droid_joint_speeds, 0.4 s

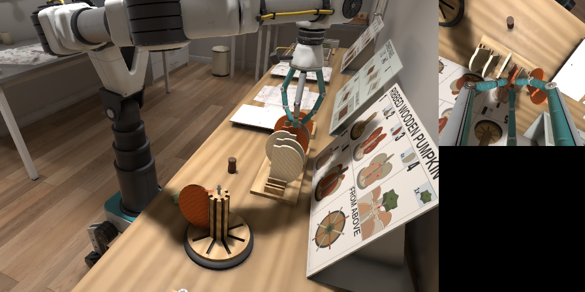R joints 106 15 -96 68 -80 91 136, 618 30 954, 1 0 -100, -11 99 0, 23, tips 0 -18 200, 15 9 199, -16 9 199. Torso joints 279. Camera 757 -675 1303, -40 75 -53, 88 48 1

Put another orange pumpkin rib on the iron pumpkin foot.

[-0.06, 0.01, -0.02, 0.04, -0.04, -0.06, 0.00, 0.87, 0.000, 0.005, 0.002, -0.002, 0.000, 0.001, 0.003, -0.002, 0.001, 0.000]
